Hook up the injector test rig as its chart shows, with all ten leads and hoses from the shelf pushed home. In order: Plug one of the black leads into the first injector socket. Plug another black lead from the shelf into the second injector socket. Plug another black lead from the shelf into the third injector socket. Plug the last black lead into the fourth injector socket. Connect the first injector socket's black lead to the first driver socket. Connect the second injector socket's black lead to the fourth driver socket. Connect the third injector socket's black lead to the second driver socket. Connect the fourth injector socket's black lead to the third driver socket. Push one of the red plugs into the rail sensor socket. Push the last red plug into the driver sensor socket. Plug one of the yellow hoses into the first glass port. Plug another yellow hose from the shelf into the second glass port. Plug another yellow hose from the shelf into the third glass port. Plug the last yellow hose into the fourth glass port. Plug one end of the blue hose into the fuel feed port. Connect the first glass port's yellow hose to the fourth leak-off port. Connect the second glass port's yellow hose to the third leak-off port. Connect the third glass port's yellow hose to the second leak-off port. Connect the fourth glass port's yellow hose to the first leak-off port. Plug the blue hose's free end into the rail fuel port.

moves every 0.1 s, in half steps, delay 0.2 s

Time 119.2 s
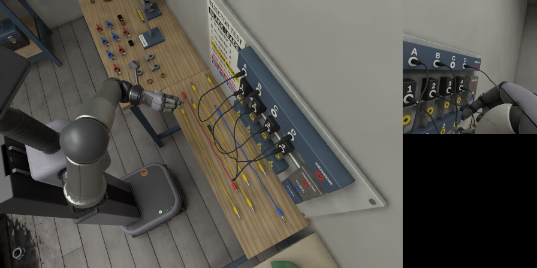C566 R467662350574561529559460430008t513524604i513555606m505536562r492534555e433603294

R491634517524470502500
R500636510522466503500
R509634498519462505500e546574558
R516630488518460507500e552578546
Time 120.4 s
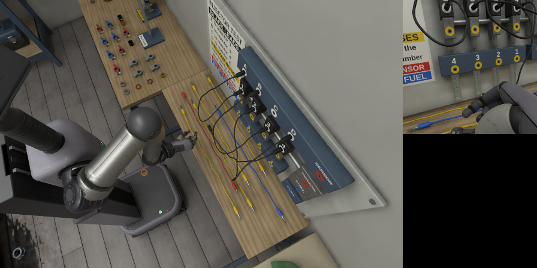C566 R473724346527552581596484478008t513524604i513555606m505536562r492534555e451634317

R551548484488456511500
R550538497483458511500
R550522510477458510500e495496504
R548510524474462509500
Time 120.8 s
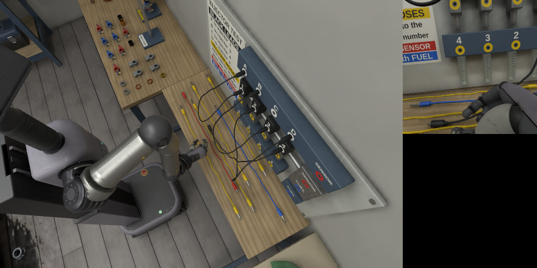C566 R481735342501557582599490505008t513524604i513555606m505536562r492534555e457642315

R547504535474464509500
R542504539476468508500e496488498
R531508537482474506500e504496492
R519510531487482502500e507500490
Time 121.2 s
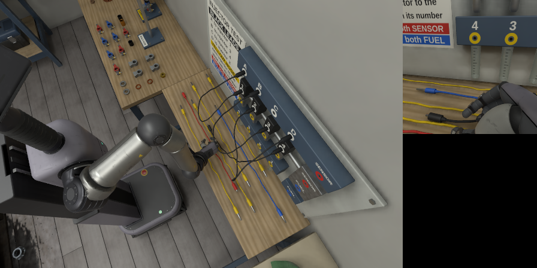C566 R488738345479567571596499529008t513524604i513555606m505536562r492534555e456641316

R506508521
R500504510
hold
hold
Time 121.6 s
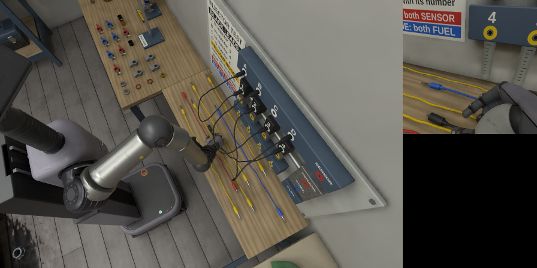C566 R492739350471571564592503539008t513524604i513555606m505536562r492534555e457640314

hold
hold
R497500500498500501500
hold
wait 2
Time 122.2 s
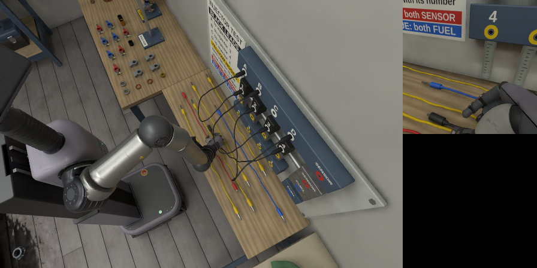C566 R492740350471572563592504539008t513524604i513555606m505536562r492534555e457641314

R497500512t500503499i500496499
R495502526t501512497i502487496m500500499r500500499
R490508553t500505499i501494499m500501500r500499500
R486512574502502499500t501513496i502488496m500500498r500500498e497512512
R483516591t499495502i499506502m500500501r500500501e498516511
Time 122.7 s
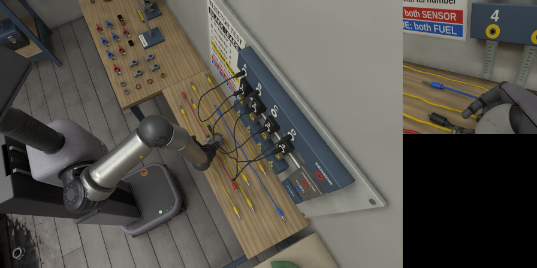C566 R491740351471572563592504539003t513528604i513550604m505536562r492534555e456641315

R485520592502504499500e503522508
R487530575e502534513
R487540552e502542516
R490538530e504538509
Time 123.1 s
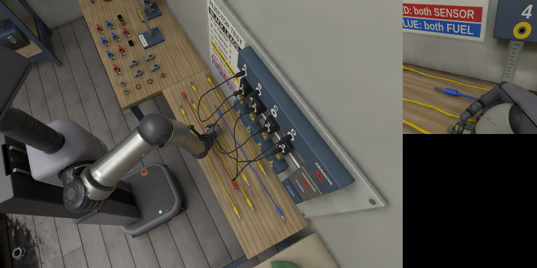C566 R489743365471571564593503538000t513530604i513549604m505537562r492534555e456644317

R492528516e505528504
R495516506e508514494
Re503506498
hold
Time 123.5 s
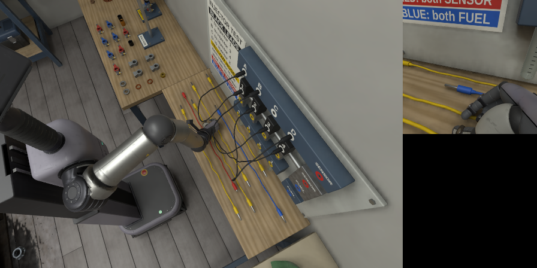C566 R488749373472571564593503537004t512527605i513552605m505537562r492534556e457650319

hold
R494500499t501499500i500502500
R492500496t500494500i499507500
R493500490
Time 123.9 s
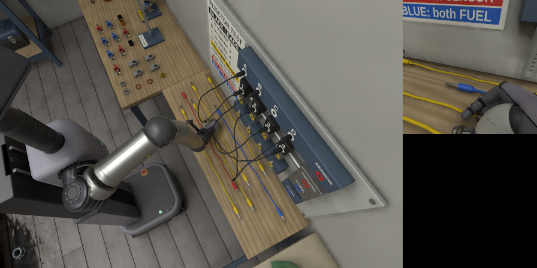C566 R488750373472572564593503537004t512527605i513552605m505537562r492534555e457651319

R499500483t500495500i500505500
R508500471
R514500462
R515500456r500499501
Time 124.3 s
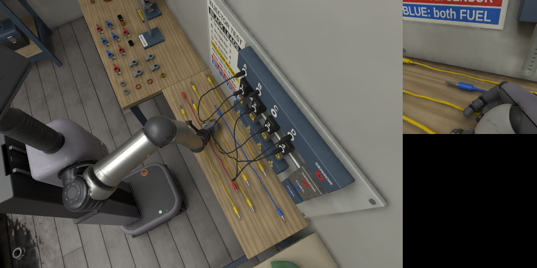C566 R487750372472572564593503537013t512522605i512558605m505537562r492534555e457650319

R514500459500500500500
R508506471
R503512488r500501500
R499512496
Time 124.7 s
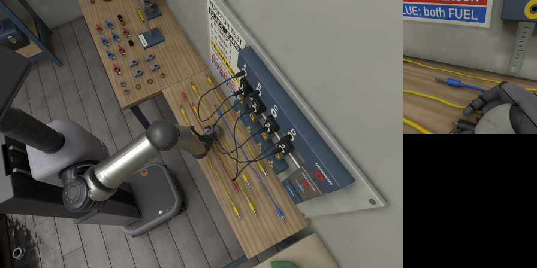C566 R489750365472572564593503537014t514521605i513558605m505537562r492533556e460650315

Rt497499499i499500500
hold
Rt496500499i498500500
Rt495500500
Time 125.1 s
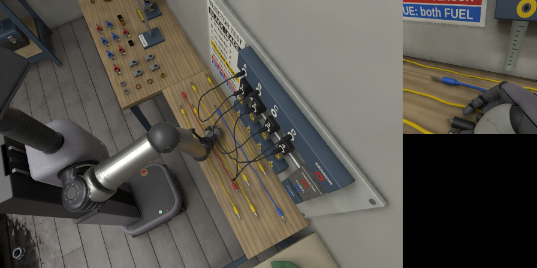C566 R490750363472571565593502537014t515521605i514558605m505537562r492534556e461651314

Rt496502500i498499500
R496502498t498506499i500495499m500500499r500500499
R494496499t499516496i501485496m500500497r500500497
R498496497t501526491i503475490
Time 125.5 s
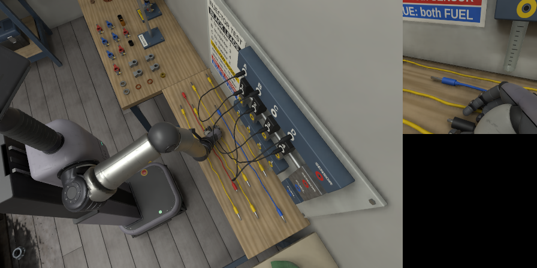C566 R490750363473571565593502537014t515520604i514557605m505537562r492534556e461651314

R500494497t502524490i504477490m500500497
R501496492t499493502i498508502m500500502r500500502
R500496490t499491503i497510503m500500503
R500498493t499490502i498511502m500500502
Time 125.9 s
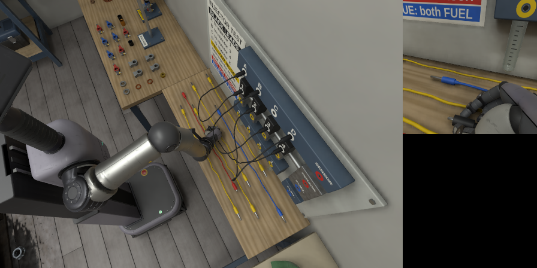C566 R490750363472572564593503537001t513529603i515549603m505537559r492534553e461650314

Rt499495501i499505501m500500501
Rt500499500i500499500
Rt500502500
hold
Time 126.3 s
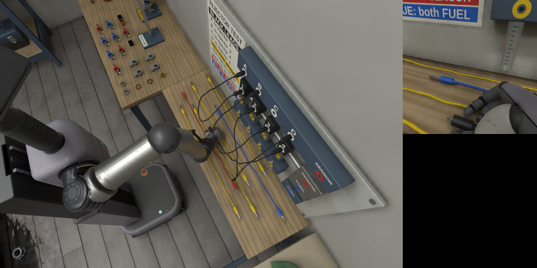C566 R490750361472572564593503537015t512520605i512559606m505537562r492534556e461649313

Rt500503500i500497500
R497504500
R497512500
R497514500i500498499
hold
